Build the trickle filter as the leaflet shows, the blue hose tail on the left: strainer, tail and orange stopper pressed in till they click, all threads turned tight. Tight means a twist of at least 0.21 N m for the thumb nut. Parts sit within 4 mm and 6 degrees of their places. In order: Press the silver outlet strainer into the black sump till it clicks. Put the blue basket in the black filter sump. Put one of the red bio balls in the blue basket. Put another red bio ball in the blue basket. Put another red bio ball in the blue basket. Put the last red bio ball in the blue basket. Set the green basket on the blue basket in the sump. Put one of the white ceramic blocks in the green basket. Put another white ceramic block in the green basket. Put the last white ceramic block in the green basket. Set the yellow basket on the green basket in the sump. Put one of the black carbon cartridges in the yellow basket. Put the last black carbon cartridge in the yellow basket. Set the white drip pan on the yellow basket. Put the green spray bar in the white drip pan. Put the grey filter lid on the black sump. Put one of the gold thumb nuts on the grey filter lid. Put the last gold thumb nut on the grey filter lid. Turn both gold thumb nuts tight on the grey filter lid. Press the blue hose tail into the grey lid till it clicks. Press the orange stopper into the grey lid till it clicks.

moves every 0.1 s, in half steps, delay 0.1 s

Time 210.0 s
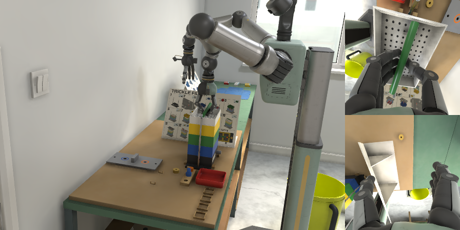C517 R531601778499600500528500596126t500426645i523573647m500573647r477573647e605510779 L550616655500600500401500511008t500512644i523489647m500487647r477489646e534514590

L501508498500490500500
L502510496
L502512496
L503512499
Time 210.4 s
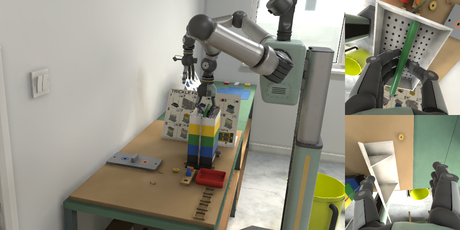C517 R531601778499600500528500596126t500426645i523573647m500573647r477573647e605510779 L550618655500600499400500506008t500512644i523489647m500487647r477489646e534515590

L503510499
L503506499
L501504498
hold
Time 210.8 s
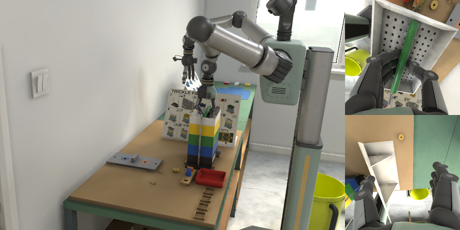C517 R531601778499600500528500596126t500426645i523573647m500573647r477573647e605510779 L550620655500600499400500507008t500512644i523489647m500487647r477489646e533517591

hold
hold
hold
L503498497
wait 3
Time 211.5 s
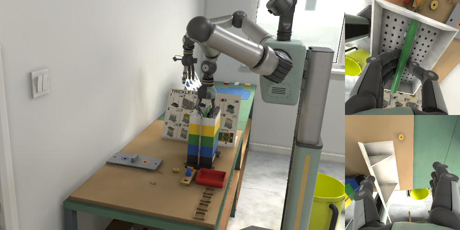C517 R531601778499600500528500596126t500426645i523573647m500573647r477573647e605510779 L550620655500600499400500507008t500512644i523489647m500487647r477489646e533517591

L502498496500504500500t500501500i500499500r500499500
L502498496500510500500t500503500i500497500m500498500r500497500
L503500497500514500500t500506501i500495500m500496500r500495500
L503500499502518501500t500506500i500494500r500495500
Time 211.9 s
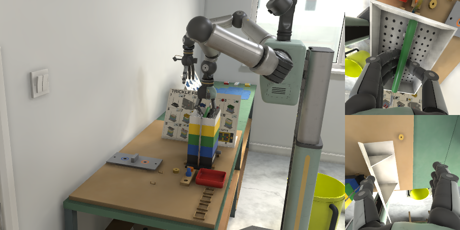C517 R531601778499600500528500596126t500426645i523573647m500573647r477573647e605510779 L551620655500600499401500513012t500515645i523487647m500485647r477487647e533517591

L503500499502518501500r500496500
L502498496500518500500
L502498496500514500500t500501500i500499500
L501500498500510500500
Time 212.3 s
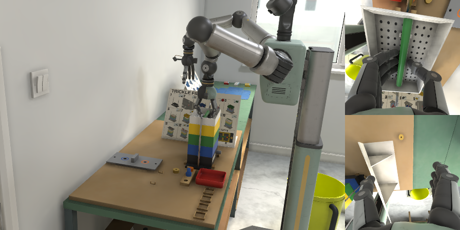C517 R531601778499600500528500596126t500426645i523573647m500573647r477573647e605510779 L551620655500600500403500525018t500519645i523483647m500483647r477483647e533517591

L503500499
Le503494503
hold
hold
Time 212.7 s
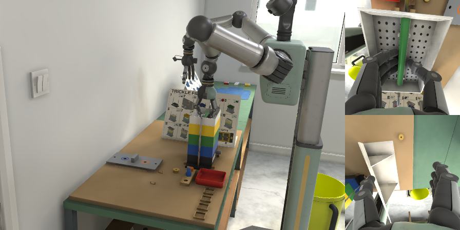C517 R531601778500600500528500596126t500426645i523573647m500573647r477573647e605510779 L551620655500600500404500528018t500519645i523483647m500483647r477483647e533516591

hold
hold
Lt500499500i500502500m500502500r500502500
Lt500498500m500501500
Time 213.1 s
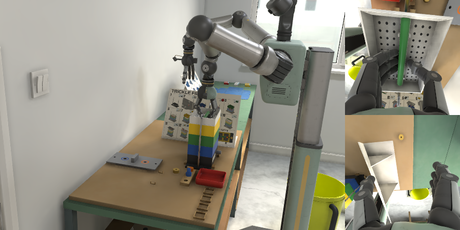C517 R531601778499600500528500596126t500426645i523573647m500573647r477573647e605510779 L551620655500600500404500528018t500519645i523483647m500483647r477483647e533516591

Lt500488496i500507498m500507498r500507498
Lt500498500i500502500m500502500r500502500
Lt500492497i500505498m500505498r500505498
Lt500488494i500507497m500507497r500508497
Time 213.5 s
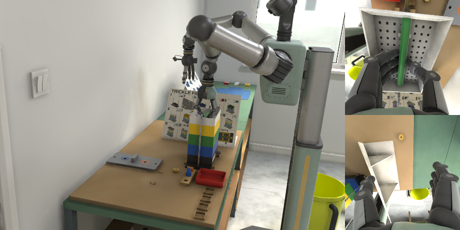C517 R531601778499600500528500596126t500426645i523573647m500573647r477573647e605510779 L551620655500600500404500527013t500516644i523485646m500485646r477485646e533516591

Lt500487494m500507497r500508497
Lt500488495i500507498m500507498
L502498501t500487495i500508498m500508498r500508498
Lt500486494r500509497
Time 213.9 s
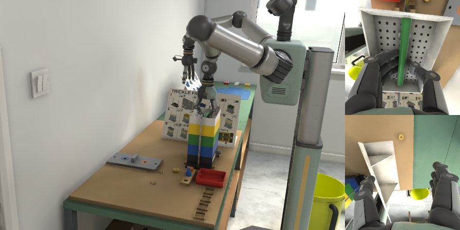C517 R531601778499600500528500596126t500426645i523573647m500573647r477573647e605510779 L551620655500600500404500527011t500514643i523486646m500486646r477486646e533516591

L504498502
Lt500488495r500508497
Lt500489496i500507498m500507498r500507498
Lt500491497i500506498m500506498r500506498
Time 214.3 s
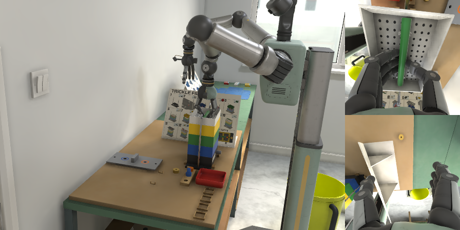C517 R531601778499600500528500596126t500426645i523573647m500573647r477573647e605510779 L551620656500600500404500528010t500514643i523486646m500486646r477486646e533516592

Lm500505498
Lt500494498i500504499m500504499r500504499
Lt500498499i500501500m500501500r500501500
Lt500500499i500499500m500499500r500499500
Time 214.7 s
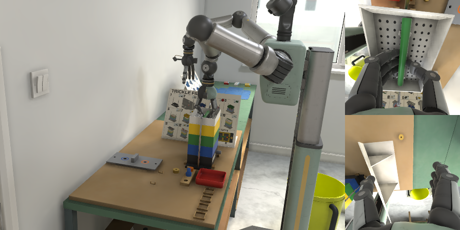C517 R531601778499600500528500596126t500426645i523573647m500573647r477573647e605510779 L551620656500600500404500528012t500515644i523486647m500486647r477485647e533516592

hold
Lt500501500i500499500m500499500r500499500
Li500499500m500499500r500499500
Lt500503500i500497500m500497500r500497500
